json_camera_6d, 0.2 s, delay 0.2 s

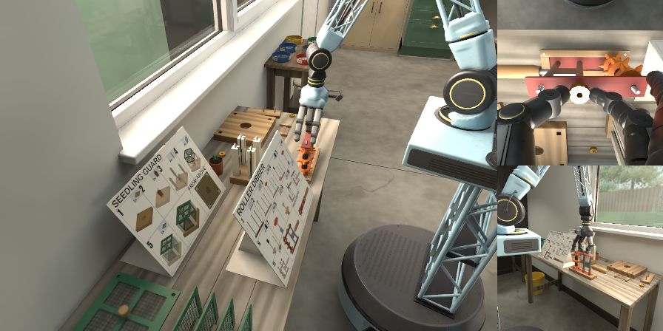R 249 -157 1306, 3 79 61, -38 58 -72, 25, tips 0 -26 176, 30 96 175, 0 22 178, -30 96 176. Camera 877, -3 -79 -61
{"arm": {"position": [0.249, -0.157, 1.306], "rotation": [0.925, 0.213, -0.314, -0.379, 0.577, -0.724], "gripper": 0.025, "thumb": [0.000, -0.026, 0.176], "index": [0.030, 0.096, 0.175], "middle": [0.000, 0.022, 0.178], "ring": [-0.030, 0.096, 0.176]}}

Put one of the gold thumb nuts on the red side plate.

{"arm": {"position": [0.249, -0.156, 1.307], "rotation": [0.436, 0.544, -0.717, -0.899, 0.287, -0.330], "gripper": 0.010, "thumb": [0.000, -0.024, 0.175], "index": [0.030, 0.106, 0.171], "middle": [0.000, 0.016, 0.176], "ring": [-0.030, 0.106, 0.171]}}
